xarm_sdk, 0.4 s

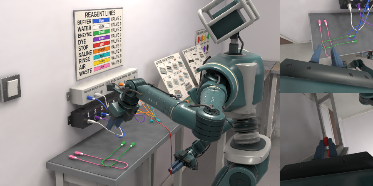R 306 -73 650, 39 84 -38, -91 42 0, 13. L 369 397 1039, 55 -20 -81, -33 -94 1, 30. Base. Camera -285 1499 1516, 43 -86 -26, -90 -45 1
right.set_servo_cartesian([305.6, -72.6, 649.6, -179.9, 67.8, -114.7])
right.set_gripper_position(102)
left.set_servo_cartesian([368.9, 397.5, 1038.9, 179.4, -35.6, -19.1])
left.set_gripper_position(230)
base.move(0.0, 0.0, 0.0)

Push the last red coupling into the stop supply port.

right.set_servo_cartesian([292.1, -81.7, 677.6, -180.6, 67.4, -114.9])
right.set_gripper_position(0)
left.set_servo_cartesian([368.9, 397.4, 1038.9, 179.4, -35.7, -19.1])
base.move(0.2, -0.1, 0.0)
